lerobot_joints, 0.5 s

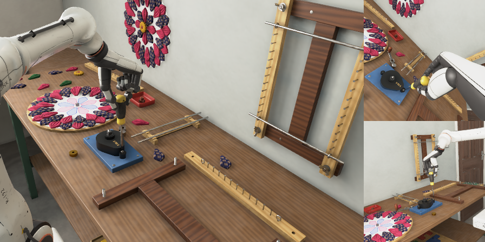R joints -40 -14 106 -44 69 18, 474 261 1041, 1 -7 -100, 99 16 0, 12, tips 22 42 176, 22 88 178, 9 64 89, -14 61 79, -31 59 73. Torso joints 335. Base. Camera 7 -564 1524, 57 65 -50, 77 -64 5
{"j1.pos": -39.8, "j2.pos": -13.5, "j3.pos": 105.7, "j4.pos": -43.5, "j5.pos": 68.7, "j6.pos": 18.1, "grip.pos": 9, "thumb_x.pos": 21.6, "thumb_y.pos": 42.3, "thumb_z.pos": 176.4, "index_x.pos": 22.2, "index_y.pos": 88.4, "index_z.pos": 178.0, "middle_x.pos": 9.0, "middle_y.pos": 63.7, "middle_z.pos": 89.2, "ring_x.pos": -14.4, "ring_y.pos": 61.0, "ring_z.pos": 79.3, "little_x.pos": -31.0, "little_y.pos": 59.1, "little_z.pos": 72.6, "t1.pos": 335.3, "forward.pos": 0.0, "left.pos": 0.0, "turn_left.pos": 0.0}

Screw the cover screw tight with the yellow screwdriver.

{"j1.pos": -33.7, "j2.pos": -16.2, "j3.pos": 108.1, "j4.pos": -25.7, "j5.pos": 59.4, "j6.pos": -4.8, "grip.pos": 0, "thumb_x.pos": 25.6, "thumb_y.pos": 78.8, "thumb_z.pos": 163.1, "index_x.pos": 28.1, "index_y.pos": 53.3, "index_z.pos": 163.9, "middle_x.pos": 8.9, "middle_y.pos": 63.0, "middle_z.pos": 89.9, "ring_x.pos": -14.9, "ring_y.pos": 60.8, "ring_z.pos": 79.1, "little_x.pos": -30.3, "little_y.pos": 58.8, "little_z.pos": 73.3, "t1.pos": 335.4, "forward.pos": 0.0, "left.pos": 0.0, "turn_left.pos": 0.0}
